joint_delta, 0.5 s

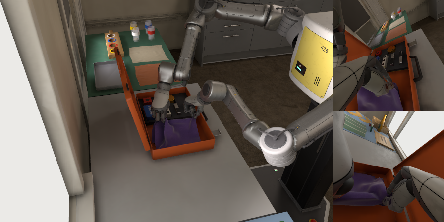R joints 90 48 -116 93 96 -12 4, 710 -143 95, 0 1 -100, 57 82 0, 0, tips 16 32 133, 20 45 132, 7 48 68, -11 46 60. L joints 60 21 -72 103 44 -60 32, 558 -143 98, -1 0 -100, -47 88 1, 0, tips 17 -43 133, 18 -58 134, 7 -48 67, -11 -47 60. Torso joints 763. Base. Camera 943 821 938, -20 -76 -62, -97 25 0

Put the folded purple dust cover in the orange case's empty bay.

R427510549460533484403500t505542481i507467476m500500500r500499501 L477444476422460536493500t505462479i507536478m500500501r500501500
